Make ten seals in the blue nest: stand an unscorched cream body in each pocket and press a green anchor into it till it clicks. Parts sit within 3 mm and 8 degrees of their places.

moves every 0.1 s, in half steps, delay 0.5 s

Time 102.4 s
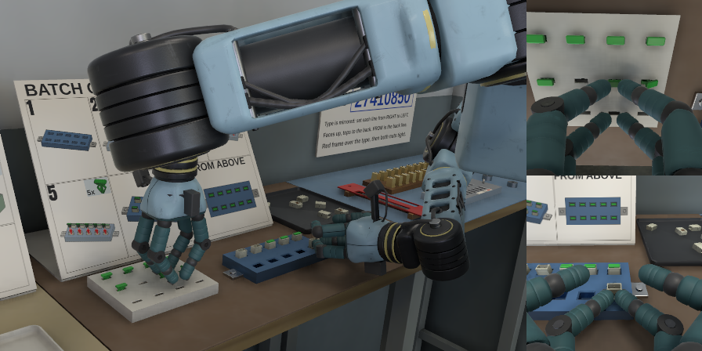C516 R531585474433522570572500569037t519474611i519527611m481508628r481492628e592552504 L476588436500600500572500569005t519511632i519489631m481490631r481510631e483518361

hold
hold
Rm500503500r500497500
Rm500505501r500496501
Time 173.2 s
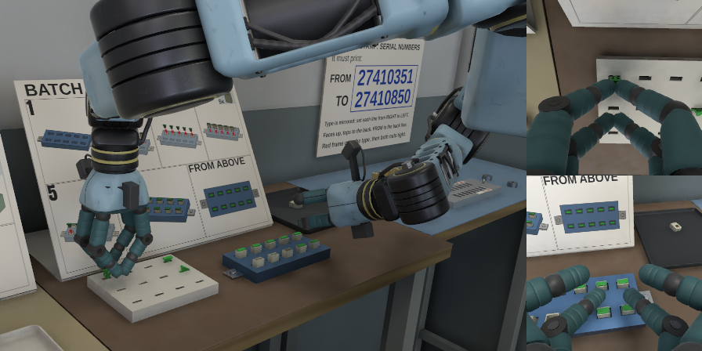C516 R527575474446541573581501559037t519474611i519527611m481517631r481483631e591543500 L457585431500600500572500569000t518508630i519493631m481494630r481506630e483508363

R549494559491512493500 L624476556
R549496559491512493500 L631480561499500498500
R550496557490510491500 L633486561
R550496557490510491500 L633490561
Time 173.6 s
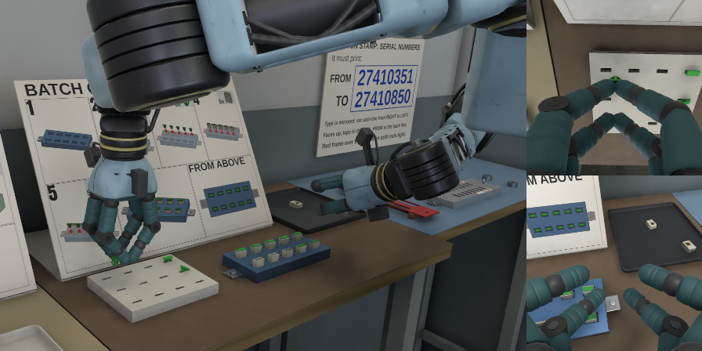C516 R537573485452549573584501554037t519474611i519527611m481517631r481483631e602538511 L462580434499600500572500569000t518508630i519493631m481494630r481506630e483506362

R550498557490510491500 L633494561
R550502555491512493500 L633498561
R546506552491512493500 L633502561
R541510545491510495500 L627506557500502500500
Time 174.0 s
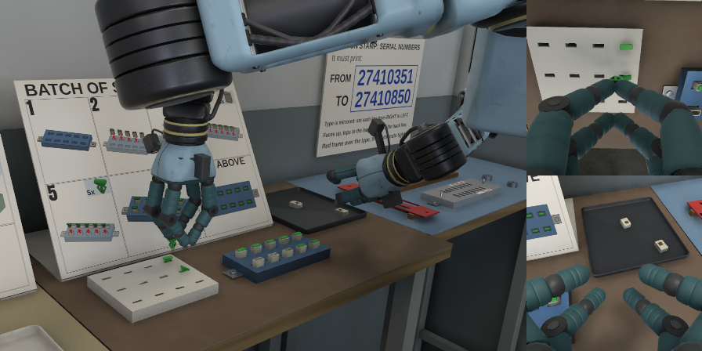C516 R544573494458555573587501549037t519474611i519527611m481517631r481483631e609533516 L480577443499600500572501570000t518508630i519493631m481494630r481506630e483507366

R532512534494508496500 L605510546
R522514521496506500500 L578514534
L545512518
hold
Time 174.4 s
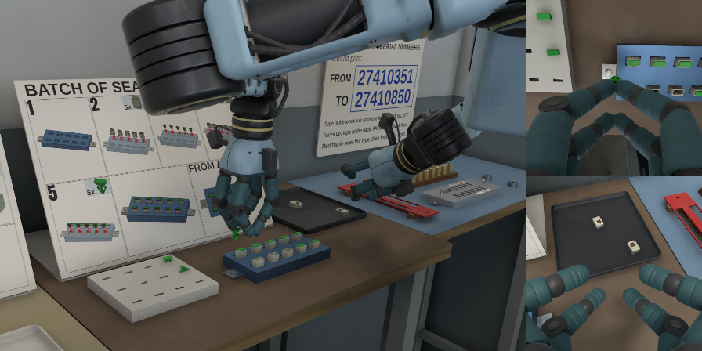C516 R553573504465561571590500544037t519474611i519527611m481517631r481483631e618525523 L503576453500600499572501570000t518508630i519493631m481494630r481506630e485510378

hold
hold
hold
hold
